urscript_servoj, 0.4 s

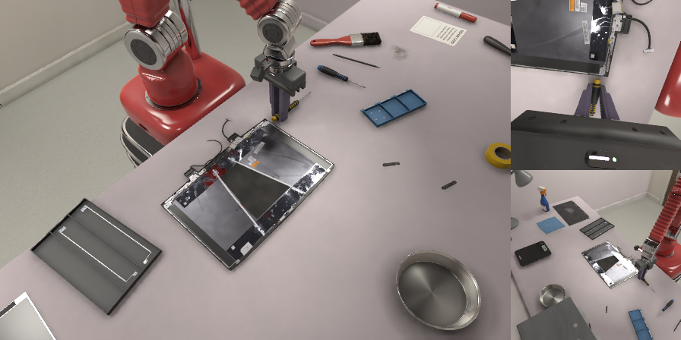R joints -18 3 136 0 41 -68, 354 108 14, -1 0 -100, -100 6 1, 18. Camera 798 -412 720, -43 39 -82, 74 67 -6
servoj([-0.3145, 0.0489, 2.3806, -0.0001, 0.7179, -1.1931])
rq_move(219)

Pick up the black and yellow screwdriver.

servoj([-0.3379, 0.0348, 2.3233, -0.0413, 0.8297, -0.9932])
rq_move(222)
